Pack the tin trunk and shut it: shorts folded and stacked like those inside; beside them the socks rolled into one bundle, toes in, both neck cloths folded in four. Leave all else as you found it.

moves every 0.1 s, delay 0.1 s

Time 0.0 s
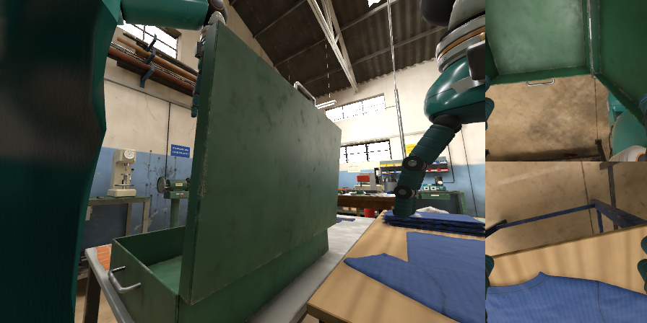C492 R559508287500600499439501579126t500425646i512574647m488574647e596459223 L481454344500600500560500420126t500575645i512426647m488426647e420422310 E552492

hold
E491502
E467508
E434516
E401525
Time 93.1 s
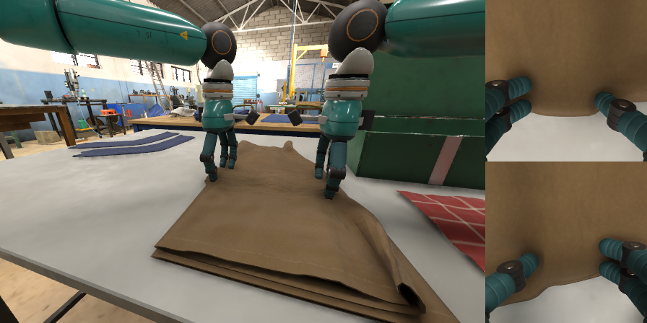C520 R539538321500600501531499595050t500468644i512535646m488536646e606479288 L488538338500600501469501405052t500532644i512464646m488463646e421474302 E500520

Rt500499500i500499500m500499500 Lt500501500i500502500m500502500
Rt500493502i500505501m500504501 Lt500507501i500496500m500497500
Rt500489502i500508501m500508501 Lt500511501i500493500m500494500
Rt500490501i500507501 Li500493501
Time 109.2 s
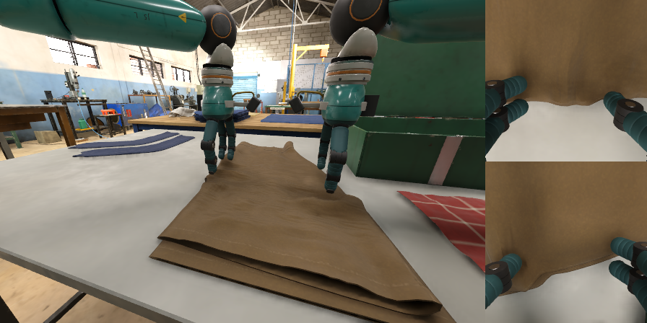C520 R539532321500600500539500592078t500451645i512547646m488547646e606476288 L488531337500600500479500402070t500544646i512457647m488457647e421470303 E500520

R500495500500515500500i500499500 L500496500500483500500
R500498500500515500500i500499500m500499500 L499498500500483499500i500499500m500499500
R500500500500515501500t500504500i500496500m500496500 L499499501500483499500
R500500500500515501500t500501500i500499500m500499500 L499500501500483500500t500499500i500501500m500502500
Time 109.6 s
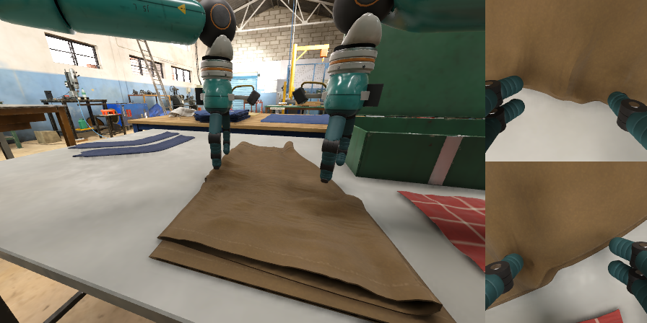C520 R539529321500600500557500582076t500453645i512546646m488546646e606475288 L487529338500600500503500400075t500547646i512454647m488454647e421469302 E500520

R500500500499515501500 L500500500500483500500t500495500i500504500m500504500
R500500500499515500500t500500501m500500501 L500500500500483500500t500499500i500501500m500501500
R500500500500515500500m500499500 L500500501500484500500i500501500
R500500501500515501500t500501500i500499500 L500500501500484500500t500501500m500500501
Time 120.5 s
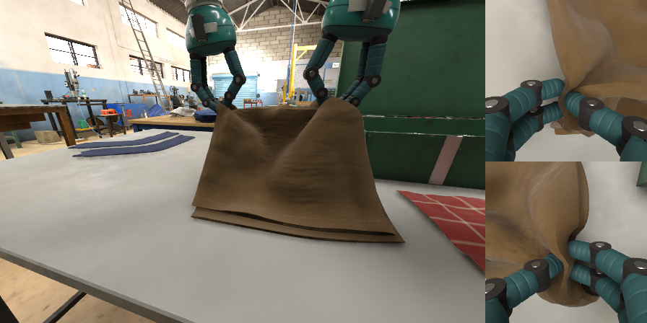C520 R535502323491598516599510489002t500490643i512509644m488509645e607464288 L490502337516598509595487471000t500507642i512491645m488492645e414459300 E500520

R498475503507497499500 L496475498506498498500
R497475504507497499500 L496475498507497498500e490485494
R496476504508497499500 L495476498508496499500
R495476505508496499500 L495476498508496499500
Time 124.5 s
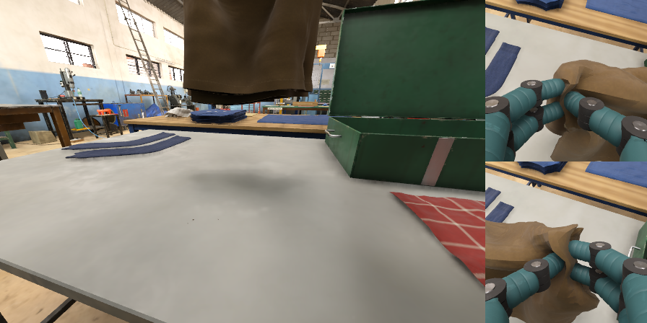C520 R522446344486563576598498519002t500490643i512508644m488509644e597443291 L475446344514564576599491489000t500506642i512491645m488492645e399437287 E500520

B506474478
B506471475
B507468472
B507465470
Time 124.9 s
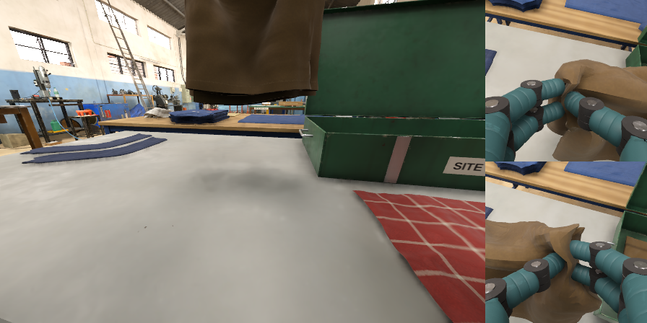C520 R522446344486563576598498519002t500490643i512508644m488509644e597443291 L475446344514564576599491489000t500506642i512491645m488492645e399437287 E500520

B508464469
B508463467
Ri500482491 B508462467
B508463467
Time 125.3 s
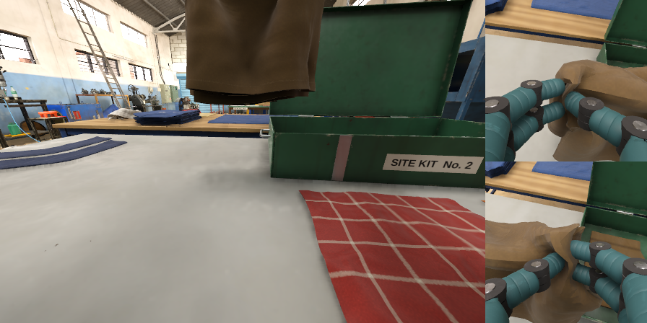C520 R522446344486563576598498519002t500490643i512508644m488509645e597443291 L475446344514564576599491490000t500506642i512491645m488492645e399437287 E500520

B508464469
B507466470
B507468473
B506472475
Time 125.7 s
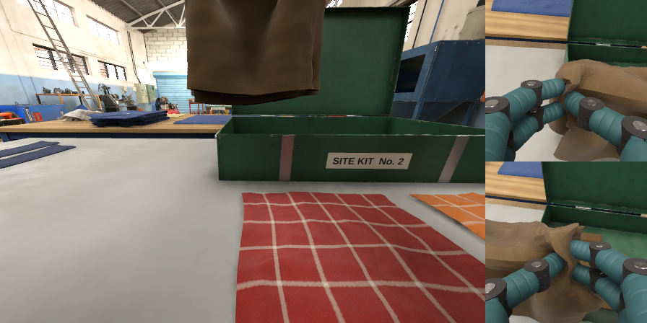C520 R522446344486563576598498519002t500490643i512508644m488509645e597443291 L475446344514564576599491490000t500506642i512491645m488492645e399437287 E500520

B506476478
B505479481
B504483486
B503488490
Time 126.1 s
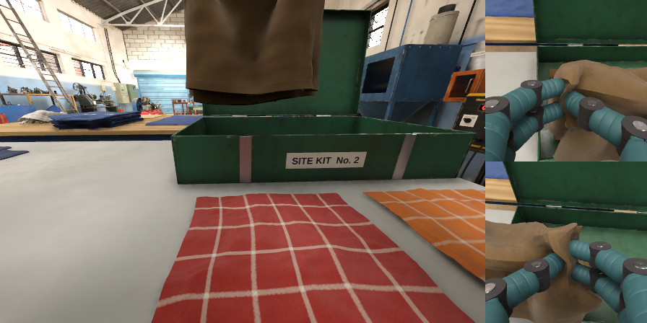C520 R522446344486563576598498519002t500490643i512508644m488509645e597443291 L475446344514564576599491490000t500506642i512491645m488492644e399437287 E500520

B502493494
hold
hold
hold
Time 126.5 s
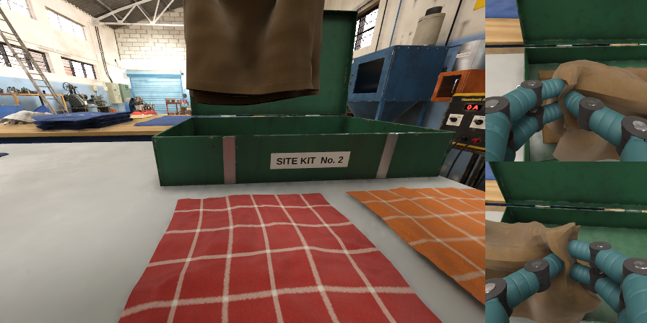C520 R522446344486563576598498519002t500490643i512508644m488509645e596443291 L475446344514564576599491490000t500506642i512491645m488492644e399437287 E500520

hold
hold
hold
hold
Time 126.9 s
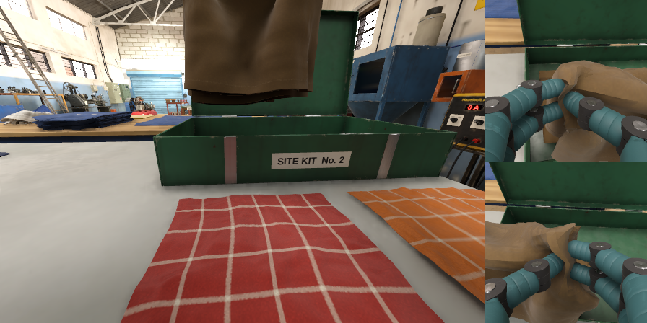C520 R522446344486563576598498519002t500490643i512508644m488509645e596443291 L475446344514564576599491489000t500506642i512491645m488492644e399437287 E500520

hold
hold
hold
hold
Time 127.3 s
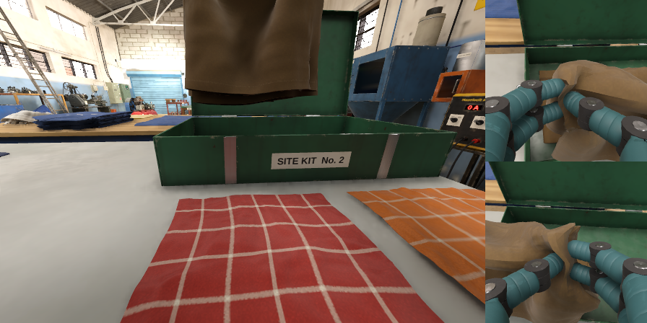C520 R522446344486563576598498519002t500490643i512508644m488509645e597443291 L475446344514564576599491490000t500506642i512491645m488492644e399437287 E500520

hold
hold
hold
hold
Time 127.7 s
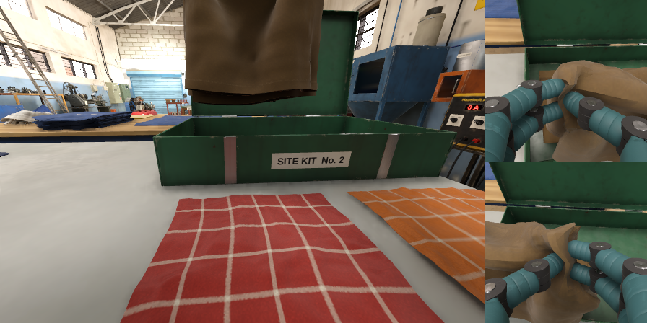C520 R522446344486563576598498519002t500490643i512508644m488509645e597443291 L475446344514564576599491490000t500506642i512491645m488492644e399437287 E500520

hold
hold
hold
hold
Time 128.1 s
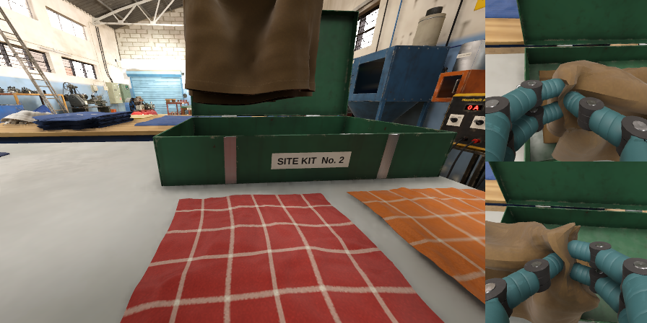C520 R522446344486563576598498519002t500490643i512508644m488509645e597443291 L475446344514564576599491490000t500506642i512491645m488492644e399437287 E500520

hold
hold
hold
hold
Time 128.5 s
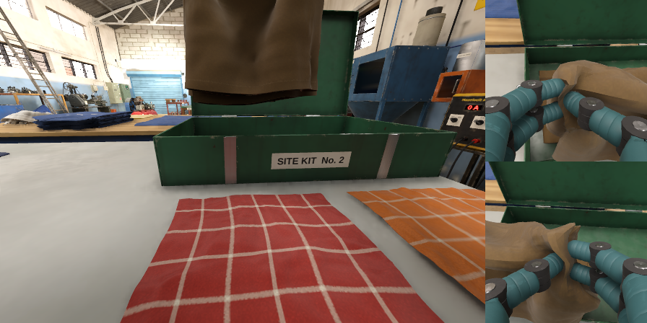C520 R522446344486563576598498519002t500490643i512508644m488509645e597443291 L475446344514564576599491490000t500506642i512491645m488492644e399437287 E500520

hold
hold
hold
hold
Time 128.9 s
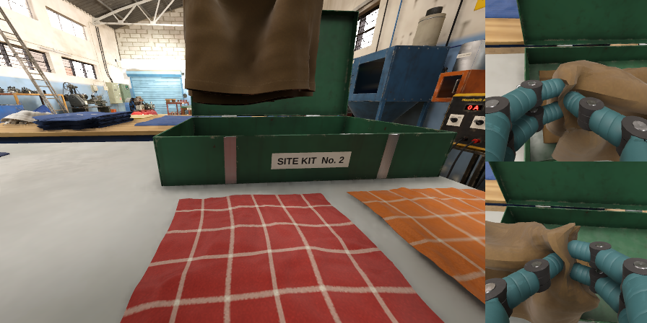C520 R522446344486563576598498519002t500490643i512508644m488509645e597443291 L475446344514564576599491490000t500506642i512491645m488492644e399437287 E500520

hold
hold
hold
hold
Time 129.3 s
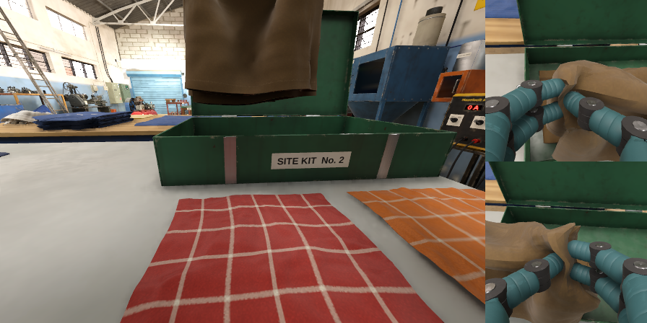C520 R522446344486563576598498519002t500490643i512508644m488509645e597443291 L475446344514564576599491490000t500506642i512491645m488492644e399437287 E500520

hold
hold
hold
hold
